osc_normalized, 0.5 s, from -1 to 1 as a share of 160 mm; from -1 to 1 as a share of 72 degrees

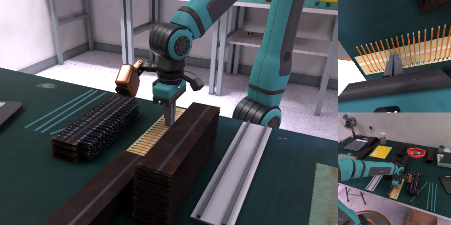R 406 -197 14, 0 0 -100, 100 -6 0, 2. Camera 1165 100 470, -82 -33 -47, -37 93 1

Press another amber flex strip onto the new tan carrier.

[-0.156, 0.016, 0.020, 0.000, 0.000, 0.000, 0.89]
